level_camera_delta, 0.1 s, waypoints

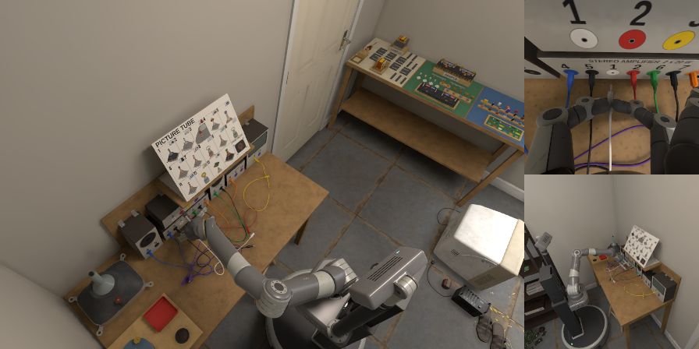R -263 1401 672, -43 82 39, 67 0 74, 4, tips 0 -16 158, 30 126 156, 0 11 161, -30 127 155. Camera 1460, 6 81 59, 100 -7 0

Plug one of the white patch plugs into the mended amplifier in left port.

R492512510500500501496t500523484i500500500m500465472r500501499
